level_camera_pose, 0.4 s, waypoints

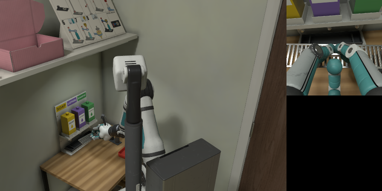R -280 904 1350, -76 41 50, 59 76 27, 18, tips 0 -10 148, 10 -2 148, 12 16 147, 13 -17 93, -19 -7 147. Camera 1802, 1 43 90, 100 -2 0
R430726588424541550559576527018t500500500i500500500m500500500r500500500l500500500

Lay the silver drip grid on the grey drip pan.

R420739591420536548555575535003t500502499i497499499m488489492l514507492
